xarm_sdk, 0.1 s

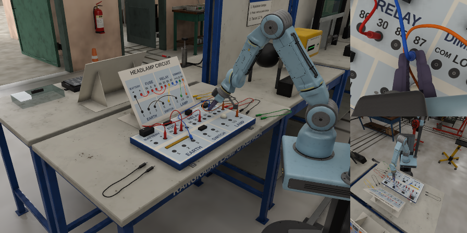R 537 -149 53, 57 8 -82, 14 -99 -1, 10. Base. Camera 335 1231 666, 24 -87 -43, -96 -27 0
arm.set_servo_cartesian([537.4, -149.1, 53.5, -179.6, -34.9, 7.5])
arm.set_gripper_position(120)
base.move(0.0, 0.0, 0.0)

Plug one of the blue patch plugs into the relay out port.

arm.set_servo_cartesian([535.8, -148.3, 46.1, -179.5, -34.9, 7.5])
arm.set_gripper_position(0)
base.move(0.0, 0.1, 0.0)
